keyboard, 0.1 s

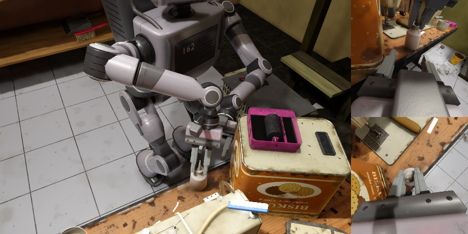R 63 668 468, -11 85 -51, -97 1 22, 24. L 112 719 564, -38 16 -91, -92 0 39, 63. Camera 1530, 0 71 71, 100 1 0

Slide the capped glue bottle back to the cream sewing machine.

R> a8 s12 x8 L> d2 r1 w4
